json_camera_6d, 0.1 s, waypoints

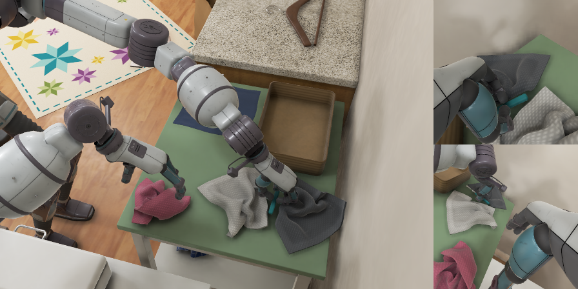R -161 98 1065, 1 65 76, 97 17 -16, 119, tips 21 -14 152, 30 130 154, 6 130 155. L 172 161 1245, 0 65 76, -95 -23 19, 0, tips 24 -43 133, 28 -71 136, 9 -56 78. Camera 1079, -1 -65 -76
{"right": {"position": [-0.161, 0.098, 1.065], "rotation": [0.232, -0.739, 0.632, 0.973, 0.172, -0.156], "gripper": 0.119, "thumb": [0.021, -0.014, 0.152], "index": [0.030, 0.130, 0.154], "middle": [0.006, 0.130, 0.155]}, "left": {"position": [0.172, 0.161, 1.245], "rotation": [-0.302, 0.726, -0.617, -0.953, -0.231, 0.195], "gripper": 0.000, "thumb": [0.024, -0.043, 0.133], "index": [0.028, -0.071, 0.136], "middle": [0.009, -0.056, 0.078]}}

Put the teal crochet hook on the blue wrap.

{"right": {"position": [-0.161, 0.098, 1.065], "rotation": [0.232, -0.739, 0.632, 0.973, 0.172, -0.157], "gripper": 0.119, "thumb": [0.021, -0.014, 0.152], "index": [0.030, 0.130, 0.154], "middle": [0.006, 0.130, 0.155]}, "left": {"position": [0.172, 0.158, 1.240], "rotation": [-0.300, 0.724, -0.622, -0.954, -0.226, 0.198], "gripper": 0.000, "thumb": [0.025, -0.048, 0.131], "index": [0.028, -0.066, 0.134], "middle": [0.009, -0.056, 0.078]}}
